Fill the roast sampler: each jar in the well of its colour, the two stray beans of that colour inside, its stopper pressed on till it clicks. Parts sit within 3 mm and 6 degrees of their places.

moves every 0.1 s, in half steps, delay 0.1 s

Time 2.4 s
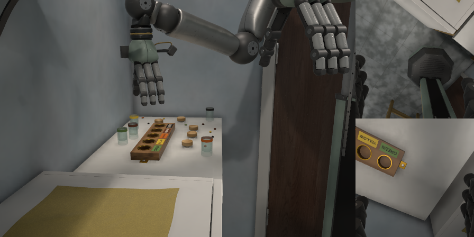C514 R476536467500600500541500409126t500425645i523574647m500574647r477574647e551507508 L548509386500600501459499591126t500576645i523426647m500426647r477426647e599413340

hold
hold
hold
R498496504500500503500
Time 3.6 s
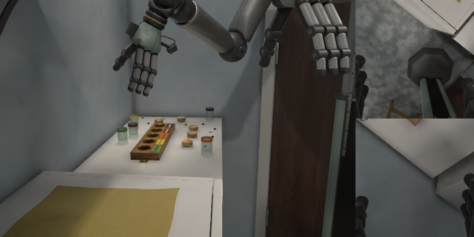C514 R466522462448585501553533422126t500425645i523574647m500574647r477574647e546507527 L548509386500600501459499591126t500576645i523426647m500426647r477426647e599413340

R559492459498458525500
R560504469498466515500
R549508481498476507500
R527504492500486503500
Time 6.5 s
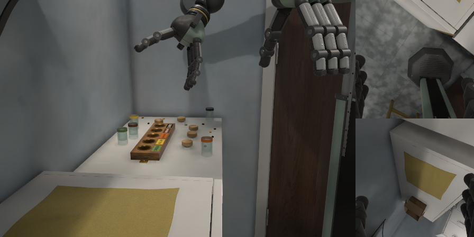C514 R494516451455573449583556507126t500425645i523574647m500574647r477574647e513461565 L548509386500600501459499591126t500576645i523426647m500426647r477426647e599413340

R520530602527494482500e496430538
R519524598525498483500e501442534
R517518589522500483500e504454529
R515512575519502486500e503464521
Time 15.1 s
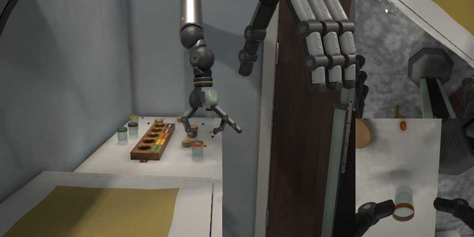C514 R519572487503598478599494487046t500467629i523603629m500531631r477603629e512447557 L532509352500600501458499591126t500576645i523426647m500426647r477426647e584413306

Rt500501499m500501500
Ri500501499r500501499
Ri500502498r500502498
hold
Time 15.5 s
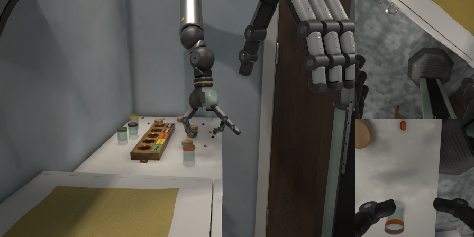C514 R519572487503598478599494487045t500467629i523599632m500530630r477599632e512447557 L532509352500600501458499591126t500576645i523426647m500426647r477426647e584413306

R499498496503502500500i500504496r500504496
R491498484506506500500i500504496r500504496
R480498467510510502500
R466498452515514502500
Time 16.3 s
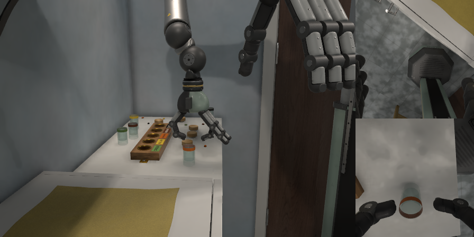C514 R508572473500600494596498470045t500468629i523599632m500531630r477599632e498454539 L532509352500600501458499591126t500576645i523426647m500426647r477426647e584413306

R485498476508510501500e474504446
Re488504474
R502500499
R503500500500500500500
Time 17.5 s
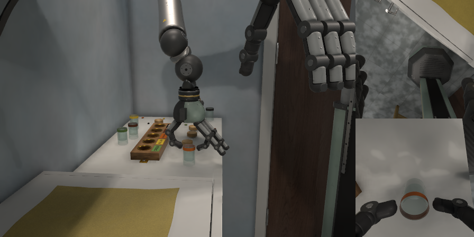C514 R507578470500600500594500465042t500470629i523602629m500529630r477602629e493458528 L532509352500600501458499591126t500576645i523426647m500426647r477426647e585413306

R503504500m500490500
R503500500t500503500m500495500
Rt500498500m500500499
Rt500501499i500498502m500496498r500498502
Rt500505497i500495505m500491496r500494505
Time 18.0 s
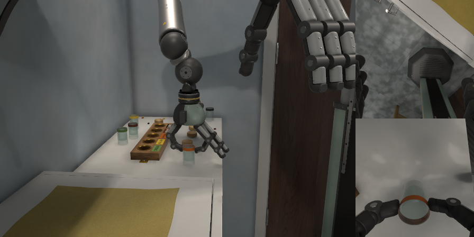C514 R507579470500600500594500465032t500473629i523603629m500523631r477603629e493459527 L532509352500600501458499591126t500576645i523426647m500426647r477426647e585413306

Rt500507497i500494505m500489495
R501496502i500494505m500490496r500494505
R500480506500504500500t500508497i500494505m500489496r500494505
R495462512500510500500i500494505r500494505
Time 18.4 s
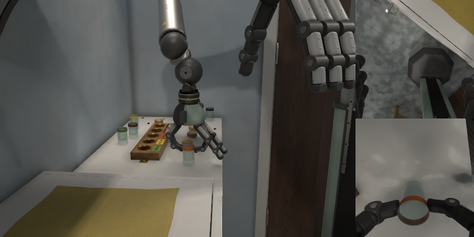C514 R506579470500600500593500464030t500474628i523596635m500521629r477596635e493458528 L532509352500600501458499591126t500576645i523426647m500426647r477426647e585413306

R478458538500522500500t500508497i500494504m500488496r500494504
R460464564500532500500r500496503
R452474582500538500500i500496502m500488495r500497502
R449484587500538500500i500495503r500497502
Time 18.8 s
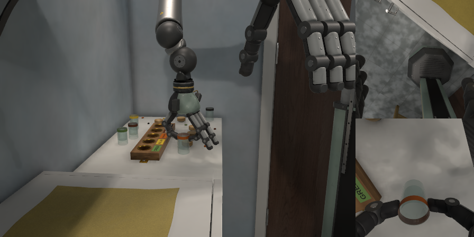C514 R502571478500600500587500451029t500474628i523590639m500521630r477590639e496453537 L532509352500600501458499591126t500576645i523426647m500426647r477426647e585413306

R446492587500538500500i500494503r500499501
R446496590500540500500i500494503r500499501e532474546
R449498587500538500500e525474534
R449498584501538502500i500495502r500500499e523480530
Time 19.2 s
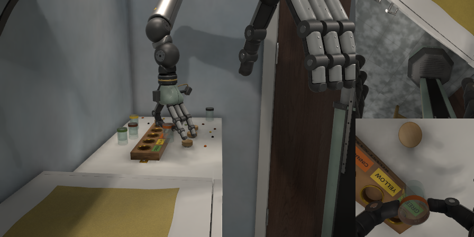C514 R490569497500600500569500427029t500474628i523583643m500521630r477588640e505446551 L532509352500600501458499591126t500576645i523426647m500426647r477426647e585413306

R449496584501538502500
R452498582501536502500r500499500
R462498565500528500500i500498501r500494503
R473498548500520500500
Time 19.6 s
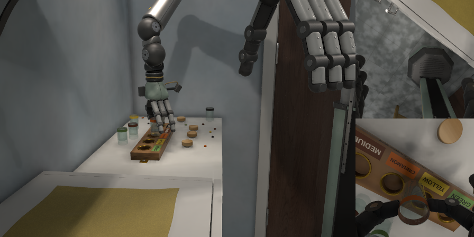C514 R478569516500600500546500411029t500474628i523579644m500521630r477587640e510443557 L532509352500600501458499591126t500576645i523426647m500426647r477426647e585413306

R486496523501512502500r500494503
Rr500495502
hold
R504498499
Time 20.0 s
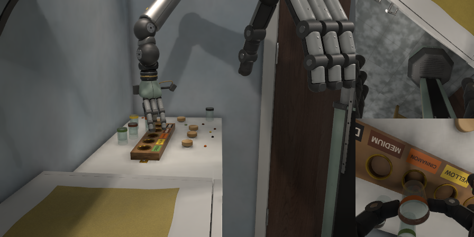C514 R474569522500600500536500407029t500474628i523577645m500521630r477580644e511442558 L532509352500600501458499591126t500576645i523426647m500426647r477426647e585413306

hold
hold
R510500502497500500500
R517504504
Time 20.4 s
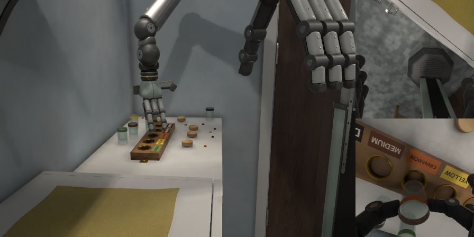C514 R475570522500600500537500407029t500474628i523577645m500521630r477578645e511442558 L532509352500600501458499591126t500576645i523426647m500426647r477426647e585413306

R514508504497500500500
R506510500
R502508499
R500508497
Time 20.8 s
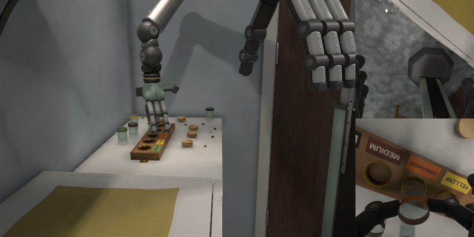C514 R476572523500600498537498407029t500474628i523577645m500521630r477578645e512443559 L532509352500600501458499591126t500576645i523426647m500426647r477426647e585413306

R502512499
R503516500
R503516500
R502514499
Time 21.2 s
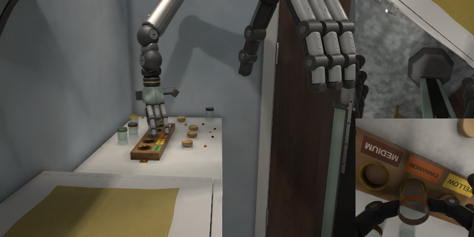C514 R476575523500600498537498407029t500474628i523577645m500521630r477578645e511444557 L532509352500600501458499591126t500576645i523426647m500426647r477426647e585413306

hold
R503500500
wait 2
Rt500504499m500493497
R503496500t500499500m500499500
Rm500500501
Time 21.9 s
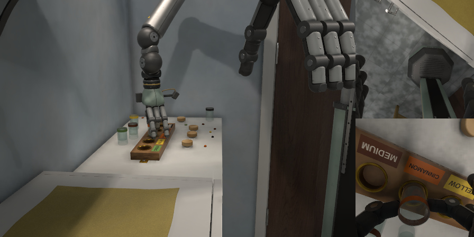C514 R476576523500600498537498407030t500474628i523577645m500522630r477578645e510445556 L532509352500600501458499591126t500576645i523426647m500426647r477426647e585413306

Rm500501500
Rt500499500
R503496500
R503482500t500495500i500502499m500505500r500502499
R499466498t500492500i500513493m500509499r500512494
R483464496500504500500t500494501i500514492m500507500r500517491
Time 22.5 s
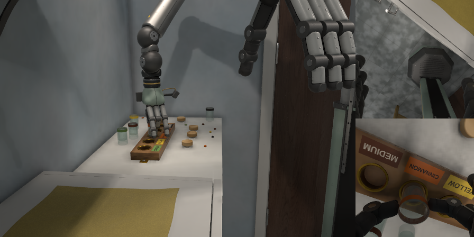C514 R476574523500600498537498407038t500470628i523579645m500526631r477579644e511443558 L532509352500600501458499591126t500576645i523426647m500426647r477426647e585413306

R462470493500508500500t500498500i500514492r500516490
R437484489503514500500i500512492r500511492
R416494483503518500500t500501500i500510492r500504496e451512450
R409500481502518499500i500507494r500504496
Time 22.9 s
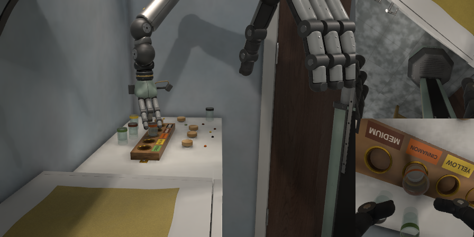C514 R468569522500600499531499405047t500467628i523595636m500531630r477596635e509444556 L532509352500600501458499591126t500576645i523426647m500426647r477426647e585413306

R415500484501516502500i500505496r500504497
R438506487501514502500r500504497
R465510493501510502500
R485508498r500504497
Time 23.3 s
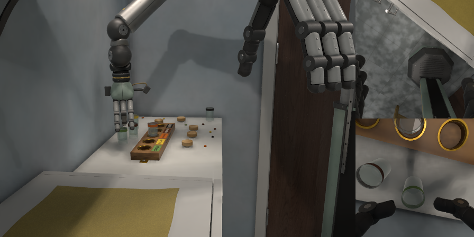C514 R450570518500600499519499402046t500467628i523603629m500531630r477597634e499447544 L532509352500600501458499591126t500576645i523426647m500426647r477426647e584413306

Rr500504496
R502498499500500500500
Rr500504496
Rr500504496
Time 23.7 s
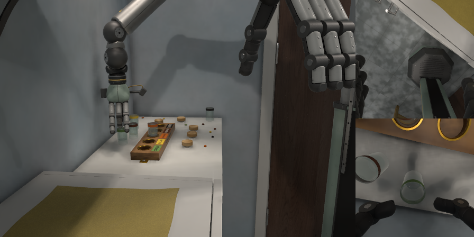C514 R448571518500600500517500401046t500467628i523603629m500531630r477599632e498449542 L532509352500600501458499591126t500576645i523426647m500426647r477426647e585413306

R503500500t500502500m500498500r500504497
R507510502
R512522505
R511528504
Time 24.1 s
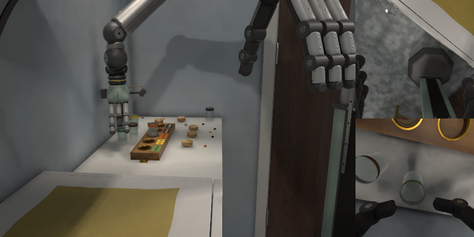C514 R448573518500600500517500401044t500468629i523603629m500530630r477601630e498449542 L532509352500600501458499591126t500576645i523426647m500426647r477426647e585413306

R506528500t500503500m500499500
R502520499t500506500m500495500
R502514499m500492500
Rm500495500
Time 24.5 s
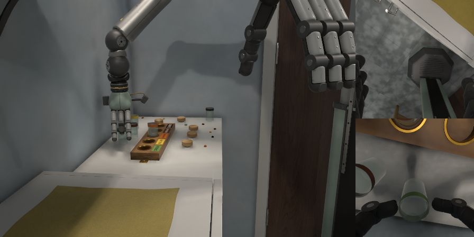C514 R449579518500600500517500401039t500471629i523603629m500528630r477603629e498453539 L532509352500600501458499591126t500576645i523426647m500426647r477426647e585413306

Rt500503500m500495500
Rt500499500m500498499r500499500
Rt500502498i500497502m500493497r500496503
Rt500505497i500494505m500489495r500494505
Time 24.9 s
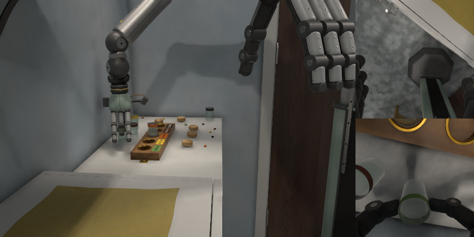C514 R449579518500600500517500401032t500474629i523603629m500523631r477602629e498453539 L532509352500600501458499591126t500576645i523426647m500426647r477426647e585413306

Rt500506497i500494505m500489495r500494505
R504496499t500508497i500494505m500488495r500494505
R505480496500502500500i500494505r500493505
R511464491500508500500i500493505r500493504
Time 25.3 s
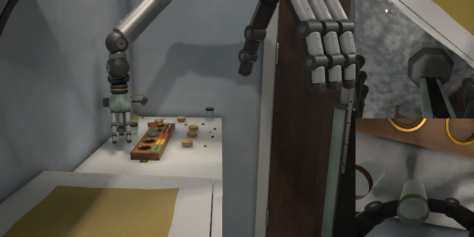C514 R449580518500600500517500401030t500474628i523596635m500521630r477596635e498453539 L532509352500600501458499591126t500576645i523426647m500426647r477426647e585413306

R527458471501518502500i500493504r500493504
R550460445500524500500i500496503r500493504
R562468428500528500500i500495503r500494504e504486510
R566480424500532500500i500495503r500494503e497492500
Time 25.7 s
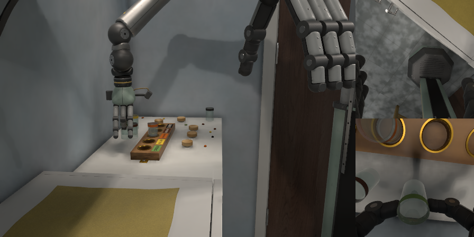C514 R456571510500600500503500400030t500474628i523589640m500521630r477586641e500448545 L532509352500600501458499591126t500576645i523426647m500426647r477426647e585413306

R568490422500532500500i500498501r500493503
R564494431500528500500i500498501r500494503
R551496442499522498500
R535498461499516498500
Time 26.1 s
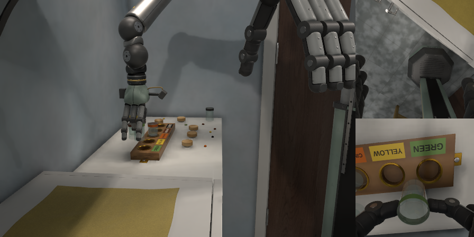C514 R468569496499600500482500402030t500474628i523585642m500521630r477579644e500449544 L532509352500600501458499591126t500576645i523426647m500426647r477426647e585413306

R518498481500508500500i500498501
hold
R503498500
hold
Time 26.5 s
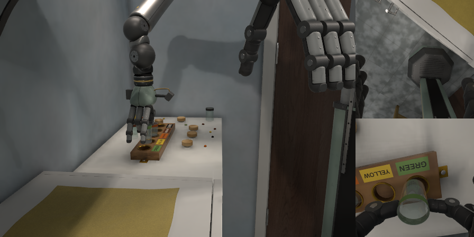C514 R473569491500600500475500403030t500474628i523583643m500521630r477577645e499450543 L532509352500600501458499591126t500576645i523426647m500426647r477426647e585413306

R502500499i500498501
R495504494499500498500
R491510492500500497500
R492512494
R499510498
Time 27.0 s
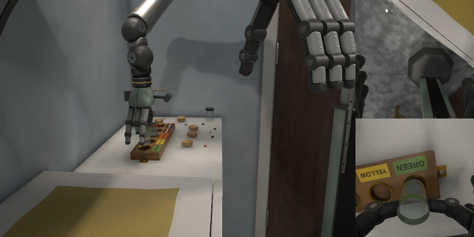C514 R472571490501600500475500403030t500474628i523581644m500521630r477577645e498451541 L532509352500600501458499591126t500576645i523426647m500426647r477426647e585413306

R502508499
R503510500
R503512500
R501514502
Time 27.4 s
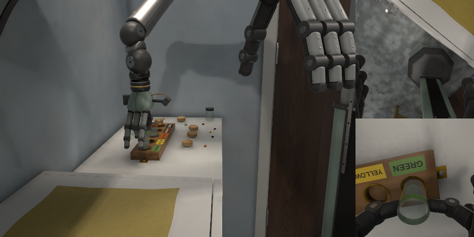C514 R471573489501600500475500403030t500474628i523581644m500521630r477577645e498453539 L532509352500600501458499591126t500576645i523426647m500426647r477426647e585413306

R503516500
R503516500
hold
hold
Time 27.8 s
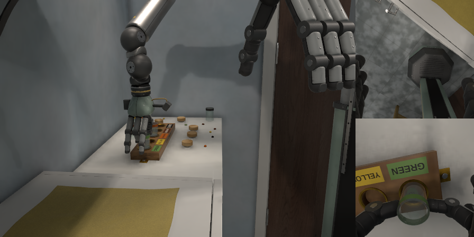C514 R471577490501600500475500403029t500474628i523581644m500521629r477577645e498455538 L532509352500600501458499591126t500576645i523426647m500426647r477426647e585413306

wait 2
Rt500504499m500494498
R503498500t500501500m500499500
Rt500499500m500501500
hold
Rt500499500
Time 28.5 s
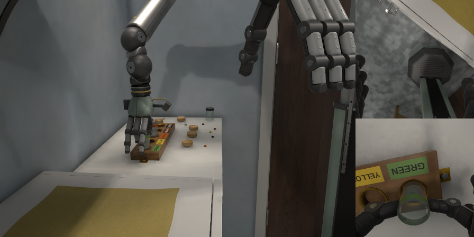C514 R471577490501600500475500403033t500473628i523581644m500523630r477577645e498455538 L532509352500600501458499591126t500576645i523426647m500426647r477426647e585413306

R502496499t500499500m500501500
R502478499t500494501i500501499m500505500r500502499
R500460506500502500500t500492502i500511493m500509501r500513493
R491456529500508500500t500494501i500516490m500507501r500517491
R483464557500516500500t500498500i500515490r500516490
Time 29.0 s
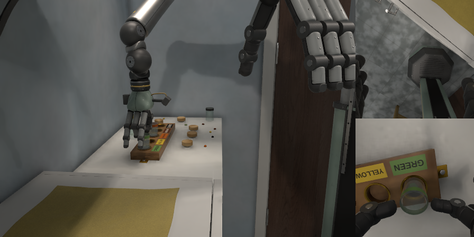C514 R471572491501600500474500403044t500467629i523587641m500529630r477585642e498453540 L532509352500600501458499591126t500576645i523426647m500426647r477426647e585413306

R473476582498522501500t500501500i500511492m500501500r500512491
R468488600500526500500i500507494r500507494e523476536
R466496607501528502500r500509493
R465498605501528502500
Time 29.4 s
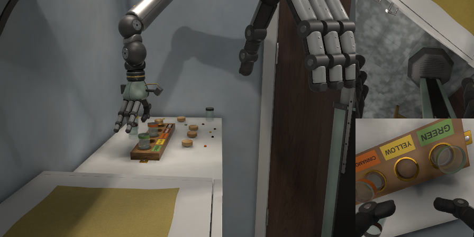C514 R464567509501600500458500409046t500467629i523601631m500531631r477597634e503447549 L532509352500600501458499591126t500576645i523426647m500426647r477426647e585413306

R467502606501526502500i500504497r500504497
R469506596501524502500i500504496
R478514575500520500500i500503497
R487520543498512501500
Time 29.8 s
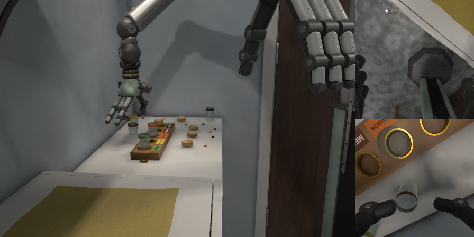C514 R457569531501600500441500419046t500467629i523602630m500531631r477602630e507446553 L532509352500600501458499591126t500576645i523426647m500426647r477426647e585413306

R495514518501506502500
R501502504r500502498
R502496499
hold
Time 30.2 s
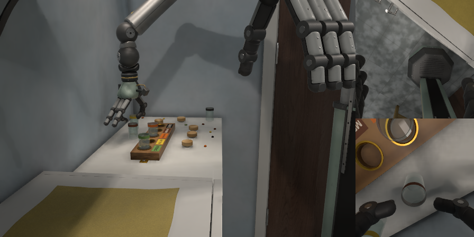C514 R455572535500600500438500421046t500467629i523603629m500531631r477601631e507448553 L532509352500600501458499591126t500576645i523426647m500426647r477426647e585413306

R504500499m500498500r500502498
R503510497t500499501m500499500
R503522497t500502500i500498502m500495499r500501499
R503528497t500502500i500501500m500499500r500502498
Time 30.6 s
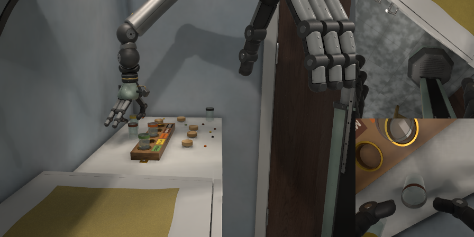C514 R455573535500600500438500421045t500467629i523603629m500530630r477600631e507448552 L532509352500600501458499591126t500576645i523426647m500426647r477426647e585413306

R504528499t500501499i500499501m500497499r500502498
R503520500t500505498i500497503m500492498r500499500
R503512500t500504500i500500499m500497501r500503497
Rt500506500i500502498m500496501
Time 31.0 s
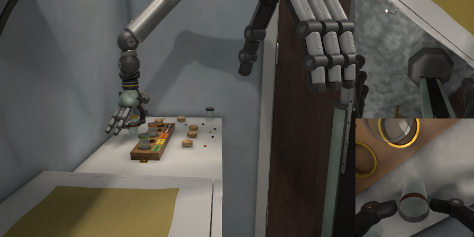C514 R456579535500600500438500421036t500470628i523600632m500524629r477598633e505452550 L532509352500600501458499591126t500576645i523426647m500426647r477426647e585413306

Rm500496501
Rt500499500
R502498499t500501499i500499501m500496498r500503497
Rt500505498i500494505m500492496r500499500
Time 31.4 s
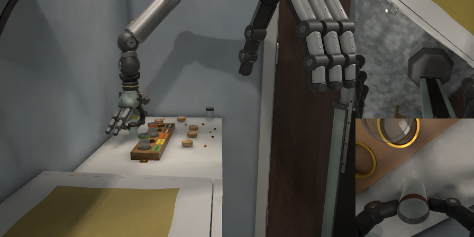C514 R456579535500600500438500421033t500472629i523602629m500522631r477599632e505452549 L532509352500600501458499591126t500576645i523426647m500426647r477426647e585413306

Rt500508497m500489495r500496503
R504494499498502501500i500494505r500495504
R506478500498506501500t500509497i500494505m500488495r500496503
R511460501500512500500i500493505
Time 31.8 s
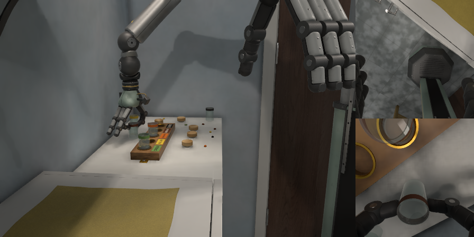C514 R456579535500600500437500422030t500473628i523596635m500521630r477592638e506452550 L532509352500600501458499591126t500576645i523426647m500426647r477426647e585413306

R532454504500524500500i500493505r500498501
R556458509500532500500i500493504m500487495
R574470515500536500500i500494504
R577484515500536500500i500495503
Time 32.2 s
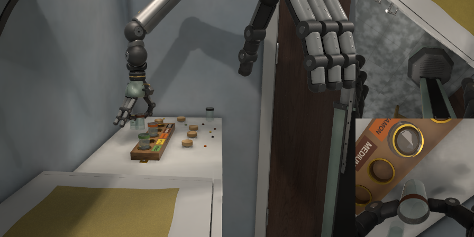C514 R466570537500600500421500438030t500474629i523587641m500522630r477585642e514444560 L532509352500600501458499591126t500576645i523426647m500426647r477426647e585413306

R569494512500532500500i500495502r500503498
R549496508500524500500i500498501
R527498503500512500500i500497501
R510498499499504498500i500496502
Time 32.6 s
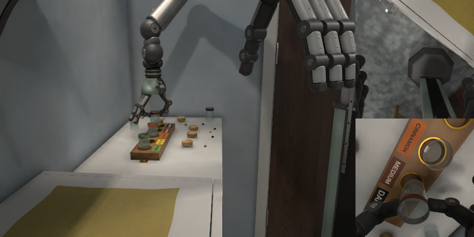C514 R477569539500600500412500453030t500474629i523583643m500521630r477585643e519441564 L532509352500600501458499591126t500576645i523426647m500426647r477426647e585413306

hold
hold
R503506500
R503512500
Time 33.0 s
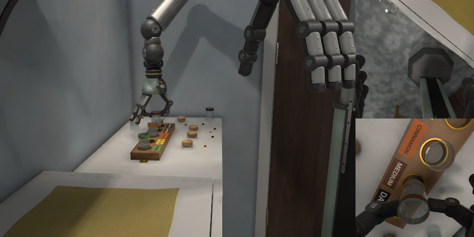C514 R477569539500600500411500454030t500474629i523579645m500521630r477585642e520440565 L532509352500600501458499591126t500576645i523426647m500426647r477426647e584413306

R504514499
R503512497498500501500
R502514499
R503516500
